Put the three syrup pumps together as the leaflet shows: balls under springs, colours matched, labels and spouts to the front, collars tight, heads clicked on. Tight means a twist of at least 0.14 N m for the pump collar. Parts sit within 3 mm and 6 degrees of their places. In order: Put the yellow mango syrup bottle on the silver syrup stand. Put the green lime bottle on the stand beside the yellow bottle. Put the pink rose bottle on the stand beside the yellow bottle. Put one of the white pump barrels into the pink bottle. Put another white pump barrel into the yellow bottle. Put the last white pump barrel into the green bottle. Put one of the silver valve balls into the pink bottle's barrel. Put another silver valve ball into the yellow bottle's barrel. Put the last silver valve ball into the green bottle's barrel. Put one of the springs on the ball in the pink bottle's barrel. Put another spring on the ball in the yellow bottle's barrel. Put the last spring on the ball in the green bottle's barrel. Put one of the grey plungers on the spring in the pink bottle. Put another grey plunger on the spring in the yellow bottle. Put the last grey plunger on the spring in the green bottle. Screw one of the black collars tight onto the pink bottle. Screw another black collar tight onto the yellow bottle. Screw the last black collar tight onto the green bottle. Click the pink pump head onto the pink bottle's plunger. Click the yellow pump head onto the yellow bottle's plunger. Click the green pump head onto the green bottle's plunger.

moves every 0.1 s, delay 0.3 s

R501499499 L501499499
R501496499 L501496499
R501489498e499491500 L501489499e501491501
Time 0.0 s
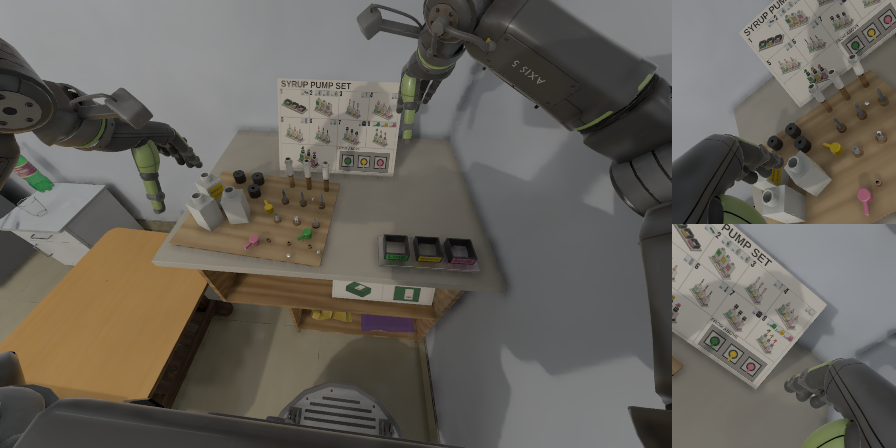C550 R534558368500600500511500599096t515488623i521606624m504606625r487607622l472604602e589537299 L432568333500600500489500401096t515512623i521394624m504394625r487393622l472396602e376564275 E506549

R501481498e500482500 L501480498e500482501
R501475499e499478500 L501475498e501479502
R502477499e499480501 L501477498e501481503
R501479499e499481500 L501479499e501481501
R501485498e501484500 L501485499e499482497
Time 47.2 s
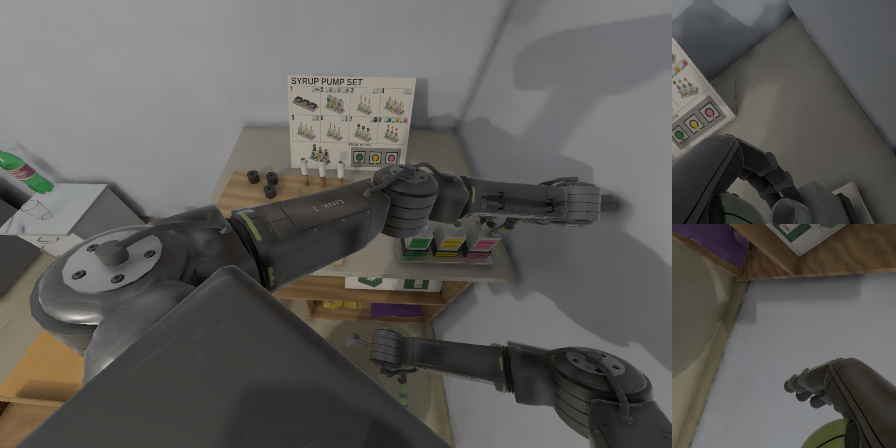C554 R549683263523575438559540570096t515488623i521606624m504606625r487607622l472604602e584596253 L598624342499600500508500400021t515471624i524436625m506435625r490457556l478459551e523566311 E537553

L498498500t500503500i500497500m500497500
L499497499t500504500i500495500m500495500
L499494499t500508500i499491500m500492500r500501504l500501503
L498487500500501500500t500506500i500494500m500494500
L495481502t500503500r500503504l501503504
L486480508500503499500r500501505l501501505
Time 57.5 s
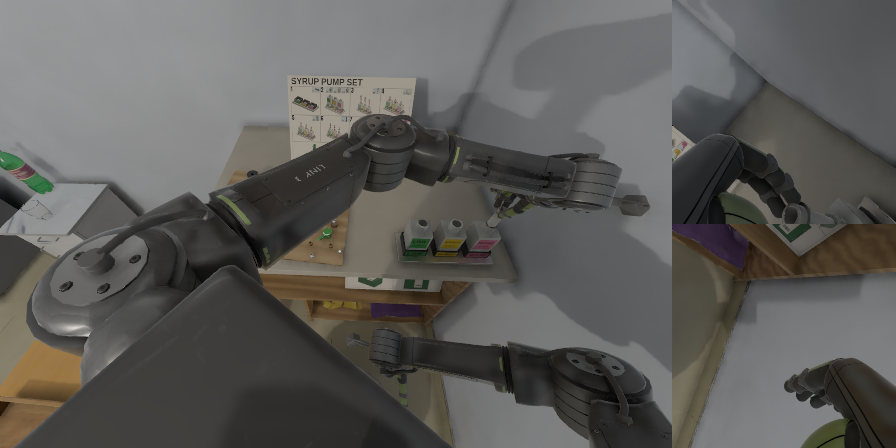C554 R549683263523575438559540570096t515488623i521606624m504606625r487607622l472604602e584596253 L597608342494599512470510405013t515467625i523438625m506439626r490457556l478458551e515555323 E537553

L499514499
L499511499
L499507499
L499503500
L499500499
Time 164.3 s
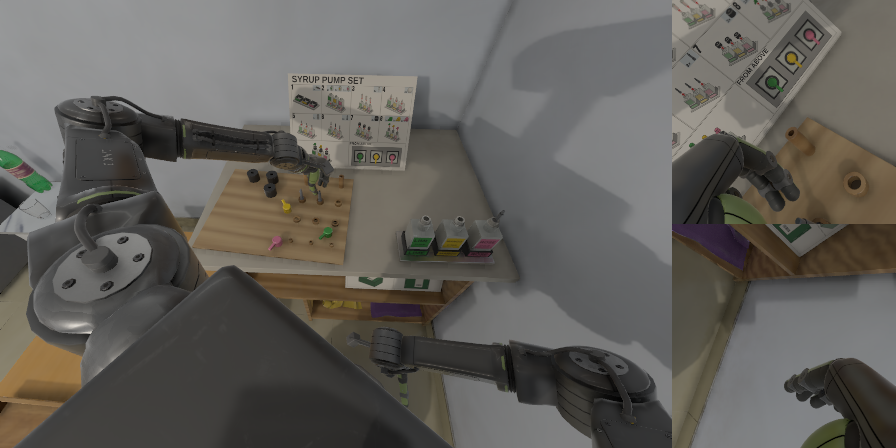C554 R549681263523575438559540570096t515488623i521606624m504606625r487607622l472604602e585595253 L487634386501600500453500412025t515474625i524433626m507433625r490460566l479461559e412553331 E537553

L501512499t500495500i500506500m500505500
L500508498t500495500i499507500m500505500
L500504498t500495500i499507500m500505500
Lt500495500m500505500
Lt500499500i500503499m500505500
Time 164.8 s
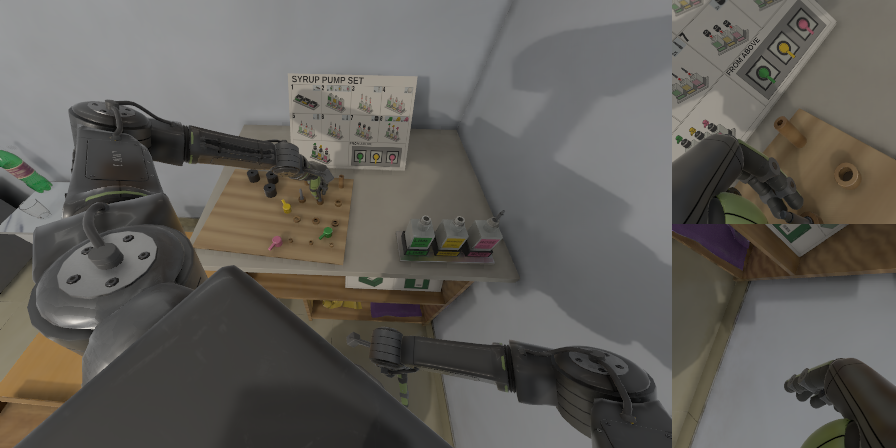C554 R549681263523575438559540570096t515488623i521606624m504606625r487607622l472604602e585595253 L487640386501600499453500412009t515465625i524442626m507441625r490460566l479461559e414555332 E537553

Lt500495498i499504498m500501499
Li500503499r500500498l500500498
Lt501494498r500500497
L500499499i500499500m499502499
L500492499i500498500r500499498l500499498
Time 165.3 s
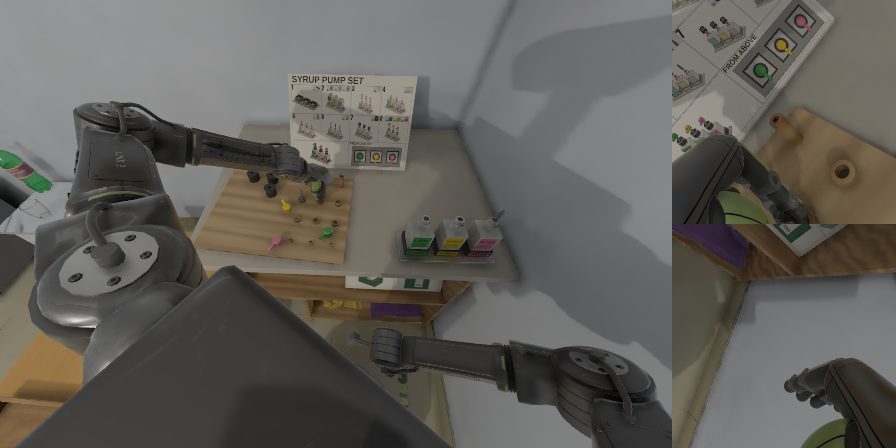C554 R549681263523575438559540570096t515488623i521606624m504606625r487607622l472604602e585595253 L487641385501600500453500412001t515464625i523450626m507446626r490460566l479461559e415556333 E537553

L501481498
L509470494
L523462488
L536460482500501501500e512491509
L546464477500502501500e522490515
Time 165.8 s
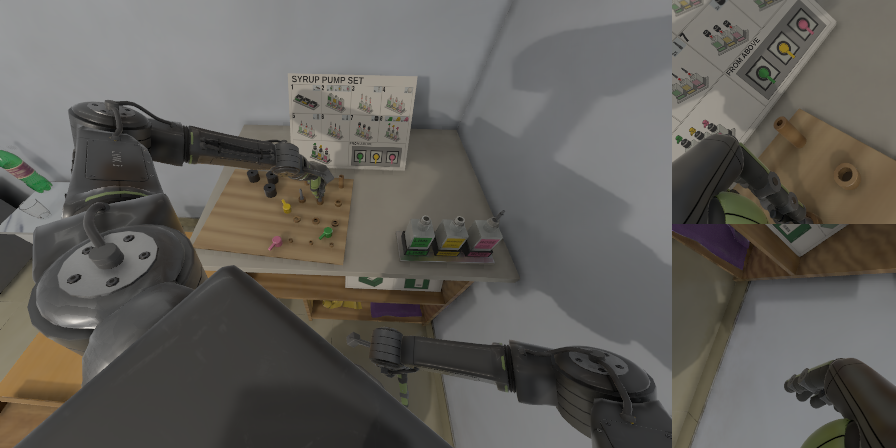C554 R549681263523575438559540570096t515488623i521606624m504606625r487607622l472604602e585595253 L487638385501600500453500412000t514463625i523451625m506445625r490459562l479460556e414555332 E537553

L551469475
L553472474500501500500
L554475473500501500500
L555478473500502500500
L555479473e551492515
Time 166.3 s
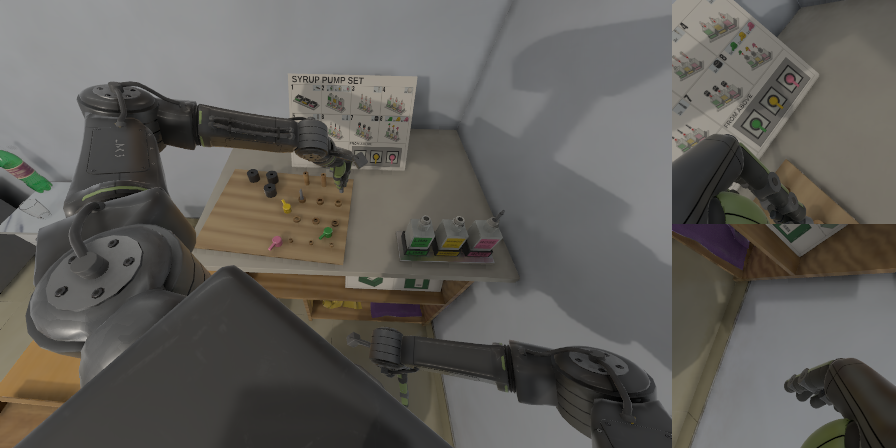C554 R549681263523575438559540570096t515488623i521606624m504606625r487607622l472604602e585595253 L507619376500600500452500412000t514463625i523451625m506445625r490459562l478460556e422550337 E537553

Re498498501 L556480472500501500500e555489512
L557482472500501500500e556491508
Re501502500 L556485472e558494503
L556486473500501500500e559494498
L556489472500502500500e560497493
